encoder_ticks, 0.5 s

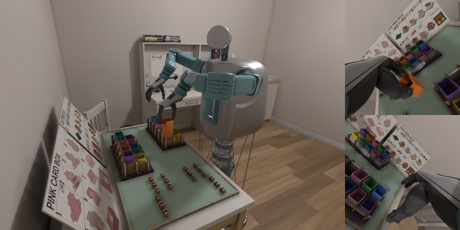R joints 131 61 -123 140 61 -63 76, 420 -207 220, 0 0 -100, 98 18 0, 90, tips 15 -6 124, 24 100 126, 7 99 126. L joints 107 37 -97 133 59 -96 108, 433 131 209, 0 0 -100, -98 -22 0, 39, tips 15 -18 125, 24 -72 125, 7 -72 126. Torso joints 298. Base. Camera 651 943 564, -27 -89 -37, -96 28 2
3544,2745,649,3642,2743,1332,2912,90,15,-6,124,24,100,126,7,99,126,3260,2471,941,3559,2715,959,3276,39,15,-18,125,24,-72,125,7,-72,126,298,0,0,2048

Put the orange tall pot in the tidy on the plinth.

3543,2744,648,3642,2742,1333,2913,90,15,-6,124,24,100,125,7,99,126,3235,2175,970,3396,2741,903,3367,25,15,-27,124,24,-68,125,7,-68,124,298,0,0,2048
